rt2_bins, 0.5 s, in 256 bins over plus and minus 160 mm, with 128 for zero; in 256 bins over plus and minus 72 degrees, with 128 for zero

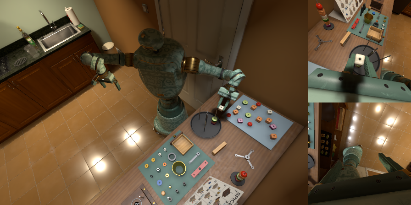R 365 -240 1241, 0 0 -100, 0 -100 0, 110. L 267 477 1081, 65 -23 -72, -34 -94 0, 27. Base. Camera 885 408 1980, -50 -34 -80, -33 93 -19

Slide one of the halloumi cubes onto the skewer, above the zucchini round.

0 128 128 128 128 128 128 0 131 115 130 128 128 121 196 128 128 128
